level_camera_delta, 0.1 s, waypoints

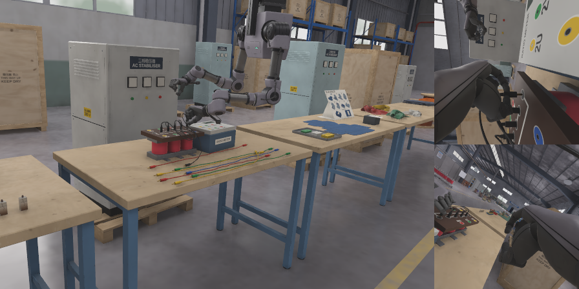R -248 267 2193, -27 80 -54, -42 -60 -68, 10, tips 15 29 108, 22 64 109, 5 44 75, -11 41 66, -27 38 59. L -150 391 1891, -75 65 -12, 38 26 -89, 1, tips 15 -34 108, 22 -55 109, 5 -45 62, -12 -43 55, -28 -41 51. Base. Camera 552, 2 26 97, 100 -7 0

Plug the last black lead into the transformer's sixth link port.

R500501500500501499501t501499500i500500500m500500500r500500500l500500500 L505501501503500494499t502491496i499508496m500500501r500500500l500501500 B500500500
